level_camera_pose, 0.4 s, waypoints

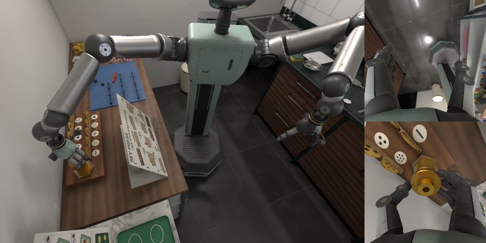R -464 774 361, 1 100 0, 93 0 -35, 60, tips 0 -38 145, 23 32 146, 0 40 146, -23 33 146. L 563 691 445, 0 100 0, -100 0 2, 126, tips 0 76 145, 23 -74 147, 0 -74 147, -23 -74 147. Base. Camera 1706, 3 79 61, 100 -4 0
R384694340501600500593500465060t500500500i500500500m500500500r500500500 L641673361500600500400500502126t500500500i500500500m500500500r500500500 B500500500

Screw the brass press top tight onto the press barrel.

R384693340501600500536500407047t500510499i500497499m500492499r500495499
